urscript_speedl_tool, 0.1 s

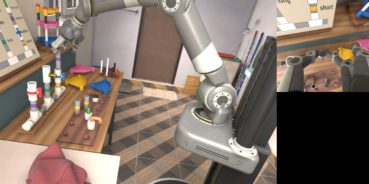R -358 280 981, -54 82 20, 29 -4 96, 17, tips 0 -23 175, 30 95 177, 0 18 178, -30 95 177. Base. Camera 544, 7 42 91, 99 -15 0

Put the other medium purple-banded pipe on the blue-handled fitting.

speedl(in_tool([-0.003, 0.008, 0.021, 0.00, 0.00, 0.00]), a=5)
rq_move(252)
set_thumb([0.000, 0.000, 0.000])
set_index([0.000, 0.000, 0.000])
set_middle([0.000, 0.000, 0.000])
set_ring([0.000, 0.000, 0.000])
set_base([0.000, 0.000, 0.00])
